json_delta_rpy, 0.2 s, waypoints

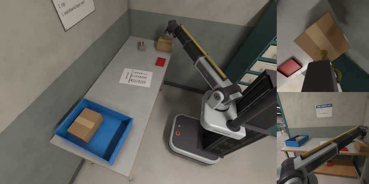R 632 -659 141, 21 -24 -95, -36 -92 15, 40. Camera 446 760 943, 21 -58 -79, -94 -34 0

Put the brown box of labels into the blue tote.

{"arm": {"position": {"x": 0.6, "y": -10.5, "z": -22.1}, "rotation": {"roll": 5.5, "pitch": 5.2, "yaw": -0.2}}}
